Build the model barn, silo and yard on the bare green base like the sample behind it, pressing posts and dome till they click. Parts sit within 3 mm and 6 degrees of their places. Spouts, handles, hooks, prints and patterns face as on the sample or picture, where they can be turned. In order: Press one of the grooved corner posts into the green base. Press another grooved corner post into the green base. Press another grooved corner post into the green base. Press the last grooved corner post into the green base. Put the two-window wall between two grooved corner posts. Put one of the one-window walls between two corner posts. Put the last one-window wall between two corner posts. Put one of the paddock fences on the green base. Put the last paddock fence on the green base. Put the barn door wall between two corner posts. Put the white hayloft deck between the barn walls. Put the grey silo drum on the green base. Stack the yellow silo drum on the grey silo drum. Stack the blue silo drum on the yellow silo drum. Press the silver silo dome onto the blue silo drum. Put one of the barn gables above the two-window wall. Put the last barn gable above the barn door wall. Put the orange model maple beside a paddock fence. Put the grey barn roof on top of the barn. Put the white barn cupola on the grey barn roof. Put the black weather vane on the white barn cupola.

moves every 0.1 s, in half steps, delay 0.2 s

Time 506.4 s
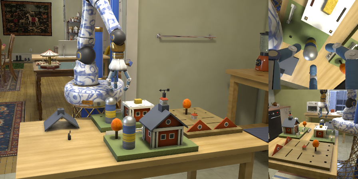C512 R485580622500600500530500404063t500461647i534520646m466520647e447462668

B479535500
B478537500
B477538500
B477539500
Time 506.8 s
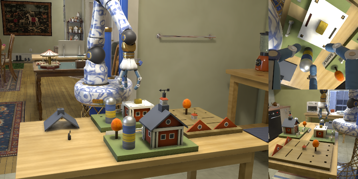C512 R498580630500600500530500404063t500461647i534520646m466520647e460462676

B476538500
B477538500
R500500500 B477537500
B479536500
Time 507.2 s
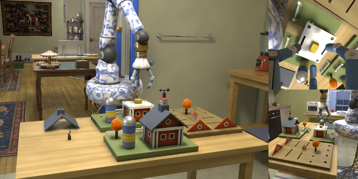C512 R515580639500600500530500404063t500461647i534520646m466520647e477462685

B480534500
B481531501
B482528501
B484525500
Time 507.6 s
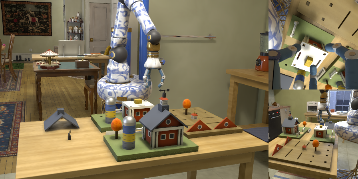C512 R530580648500600500530500404063t500461647i534520646m466520647e492462693

B487522499
B490518500
B492514500
B494510500
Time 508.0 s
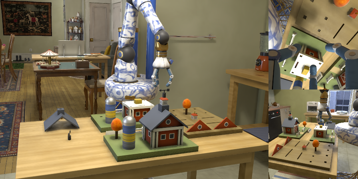C512 R541580654499600500530500404063t500461647i534520646m466520647e503462700

B497505500
hold
hold
hold
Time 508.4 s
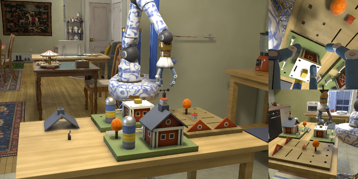C512 R546580656499600500530500405063t500461647i534520646m466520647e508462702

hold
R508498485t500503500i498499500m502499500
R519498466t500509500i493496500m507496500
R535510442t500512500i490494500m510494500
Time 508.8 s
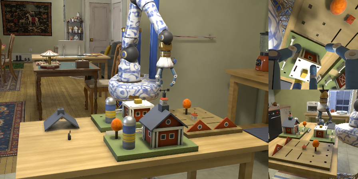C512 R546580656500600500530500405063t500461647i534520646m466520647e508462702

R548526424500498500500t500512500i490494500m510494500
R555534413t500503499i496498499m504498499
R556536411t500514494i482490492m518490492
R556536411t500503500i497498500m503498500
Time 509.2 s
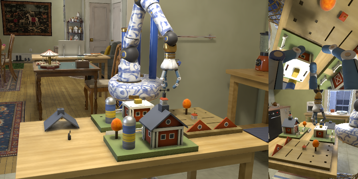C512 R552582646499600501530501405042t500473647i526514647m474515647e516466693

R556536411498498498500t500507498i491495497m509495497
R556534411t500517492i480489488m520489488
R556534411t500501500i499499500m501499500
R556536411t500491505i510506506m490505506
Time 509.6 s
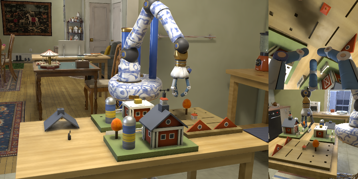C512 R564590627499600501531502405023t500480645i517509644m483510644e528476678

R556536411498498498500t500487506
R556534411
R553534417
R542534435m499501500
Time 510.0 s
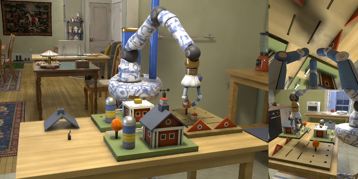C512 R573596611499600502531502405020t500481645i515509645m485509645e537490664

R528530458498498500500
R515518480
hold
hold
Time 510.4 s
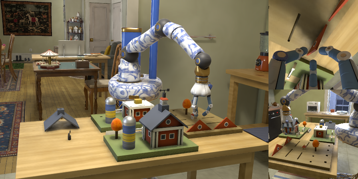C512 R583604595499600502532502405030t500477647i520512647m480511647e543506654

hold
R500516498
R503534496
R502544498
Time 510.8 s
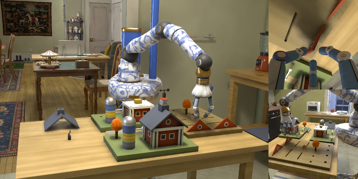C512 R584605594499600501533501406030t500477647i520512647m480512647e543507654

R500542500
R500528500498500498500
hold
hold
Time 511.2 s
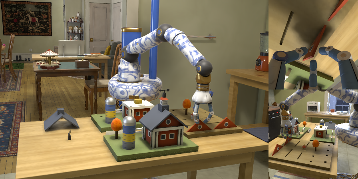C512 R584612593499600501533501406030t500477647i520512647m480512647e545512652

hold
Rt500515500i491495501m509495501
hold
Ri490494500m510494500
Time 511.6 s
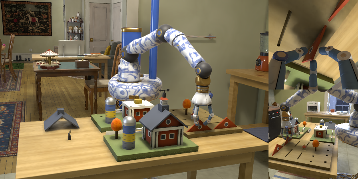C512 R585614593500600500533500406030t500477647i520512647m480512647e545512652

Rt500505499i491495498m509495498
Rt500507498i487491495m512492496
Rt500510497i487490495m512491496
Rt500513495i487488493m512489494
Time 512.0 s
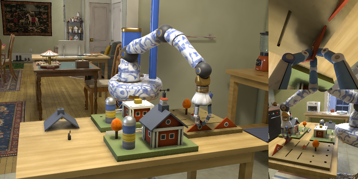C512 R585614593500600500533500406009t500489648i511508648m489508648e545512652

Rt500516493i488487492m512487493
Rt500519490i489486490m511486490
Rt500521487i493486491m508487491
hold
hold
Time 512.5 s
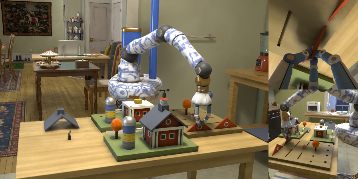C512 R585614593500600500533500406003t500489649i506505648m494505648e545512652

R500496500t500504498i500498499m500498499
R500490500t500506497i501496499m499496499
R500478500t500509496i501495499m499494498
R496466501t500512494i500492498m500492497
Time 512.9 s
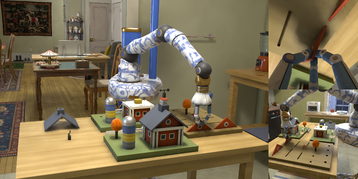C512 R585614593500600500533500405004t500489648i507506647m493506647e545512652

R474450510t500515492i500490497m501490496
R446442520t500518490i499488496m501488496
R425442529
R414450534
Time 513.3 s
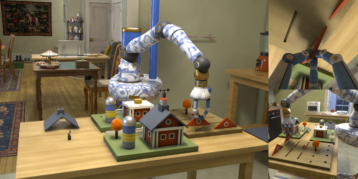C512 R581606595501600500533500406004t500489648i507506647m493506646e543506654

R408458537
R403462538502498502500t500505498i500497500m501497500
R403466538t500508497i499495500m502495501
R403466538t500510496i499493499m502493500
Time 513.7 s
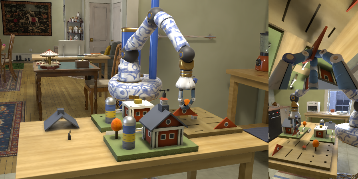C512 R563596602501600500533499406004t500489648i507506647m492506646e532490660

R403468538502498500500t500514494i498491498m503491499e451450541
R403466540t500517491i498489496m503489496
R403468538t500519489i497488495m503488494
R401470538
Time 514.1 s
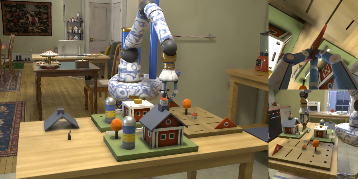C512 R544589610501600500534500406004t500489648i508506648m493506649e521478669

R401478538
R405488539t500505497i499497498m500497498
R427502530502498502500t500507496i499496498m500495497
R451512519t500510494i499494497m500493496
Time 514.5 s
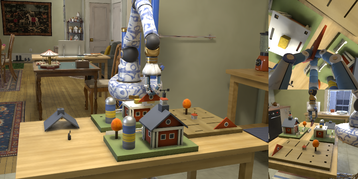C512 R524584618501600500534500406004t500489648i507506647m493506647e511470678

R476512509t500514493i498492497m501491497
Rt500516492i498490497m502489497
Rt500519491i498488497m502487498
hold
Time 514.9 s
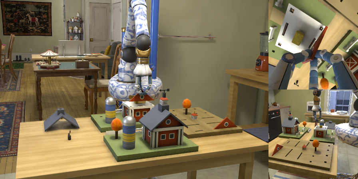C512 R515586622501600501535500406004t500489647i507506646m492506646e506468681

hold
R498504500504500501500t500504498i500497499m501498499
R498510498508500501500t500506497i499496499m501496498
R498514498508498501500t500509495i499494498m501495497
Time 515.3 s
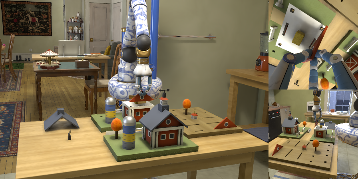C512 R515586622500600501535501406004t500489648i507506647m493506648e507468681

R500514500508498501500t500513493i498492498m502492496
R500516500t500516491i498490497m502491496
R500518500t500518490i498488496m502489496
R500512500
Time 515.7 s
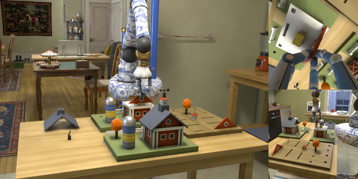C512 R515588622499600507536507407004t500489648i507506647m493506646e507470677

hold
hold
R500512498
R500518498500502500500
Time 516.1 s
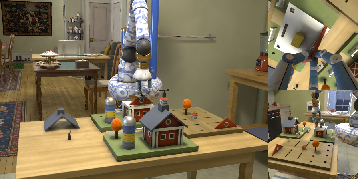C512 R515590622500600507536507407004t500489647i507506647m493506646e508471675

hold
R500502500
Rt500505499i500497500m500497501
Rt500507497i500495499m501495501
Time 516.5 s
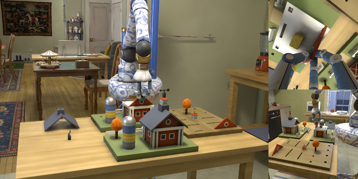C512 R515592622500600507535507407003t500489647i507506647m493506646e508472674

Rt500510496i499494499m501493501
Rt500514494i499492498m501491499
Rt500517492i498490497m501489497
R500506500t500519490i498489496m501488495
R500510498
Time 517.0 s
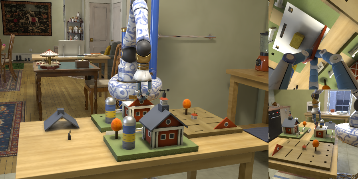C512 R515592622500600507535507407004t500489648i507506647m493506648e508471674

hold
Rt500505497i500497499m500497498
R500508500t500507496i499496499m500495498
Rt500510494i499494499m501493497
Rt500513493i499492499m501492498
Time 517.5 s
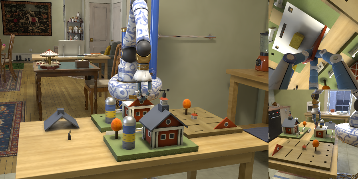C512 R515592622500600507535507407004t500489648i507506647m493506647e508472674

R500502500t500516492i499490498m501490498
R500500500t500519491i498489498m501488498
hold
hold
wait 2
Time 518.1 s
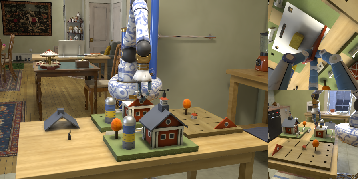C512 R515592622500600507535507407003t500489648i507506648m493506647e508472674

Rt500488498i509505500m491505500
Rt500489497
Rt500489496i509505499m491505499
Rt500488500i510506500m490506500
Rt500495502i506503500m494503500
Rt500500502i503501500m497501500
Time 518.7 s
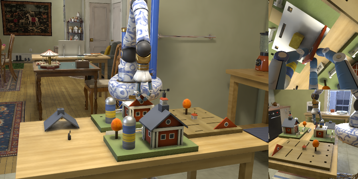C512 R515593622500600507535507407021t500479645i514509648m485509647e508472674

Rt500504501
Ri500499499
Rt500502500
hold
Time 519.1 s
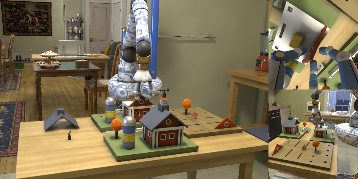C512 R515592622500600507535507407032t500475647i520512647m480512647e508472674

hold
R500488500
R500476500
R500464500
R506458499
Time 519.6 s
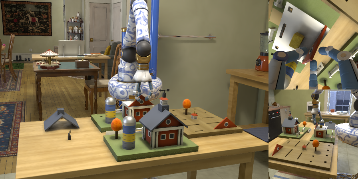C512 R515592622500600507535507407030t500477647i520511647m480512647e508471674

R531456496
R560462491498500500500
R589486487496500497500
R603510485
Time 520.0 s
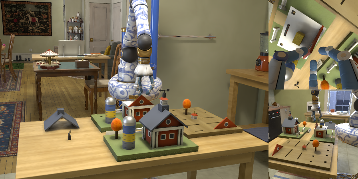C512 R517583621500600507535506407030t500477647i520511647m480512647e508469679

R610524484498502498500
R611526486496502497500
R611526486
R611526486496500497500
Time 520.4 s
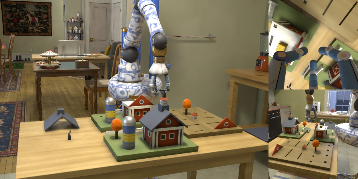C512 R537584618500600505535505406030t500477647i520511647m480512647e515472676

R612526484494500497500
R612524484
R611524486497502495500
R612526484497502495500e563550485
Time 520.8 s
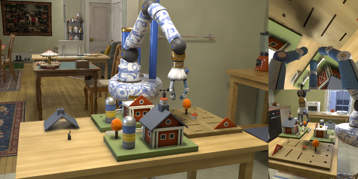C512 R560589615501600503534502406030t500477647i520511647m480512647e526479670

R612526484495500495500
R612526484494500497500
R610526484494502497500
R610526484
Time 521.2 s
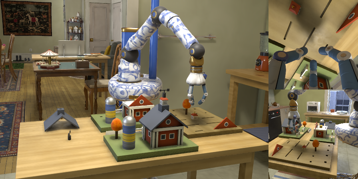C512 R584594612503600501534500406030t500477647i520511647m480512647e539490666

R610526484495500495500
R605526485
R581526488
R554526490496500497500
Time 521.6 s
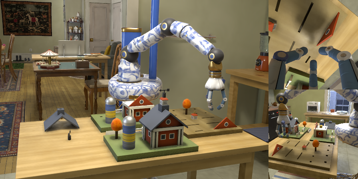C512 R604599609503600498533498405030t500477647i520511647m480512647e552506663

R527518494
hold
hold
hold
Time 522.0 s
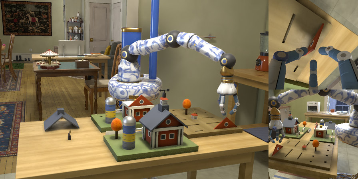C512 R619604606504600496533495406030t500477647i520511647m480512647e559520662

hold
hold
R498498498
hold
hold
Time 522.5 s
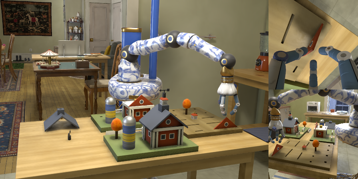C512 R619604606505600496533494406030t500477647i520511647m480512647e559520662

R500500500
hold
R500502500
R502508498498500498500
R504518499
R504528501
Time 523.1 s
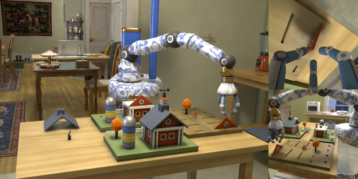C512 R619605606505600496533494406030t500477647i520511647m480512647e559520661

R502534500
R500534500
R500528500
R500516500
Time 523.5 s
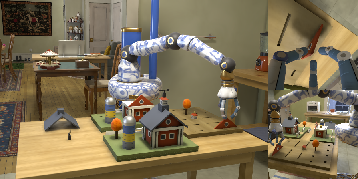C512 R620610606506600495533493406030t500477647i520511647m480512647e559523661

hold
hold
hold
Rt500515500i491495501m509494501
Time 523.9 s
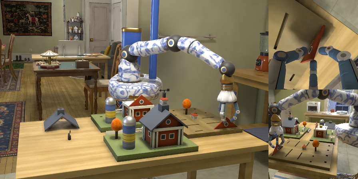C512 R620614606506600495533493406030t500477647i520511647m480512647e560525661

hold
Ri490494500m510494500
Rt500505499i491495498m508495498
Rt500507498i488492496m513492496
Rt500510496i488490495m513491495
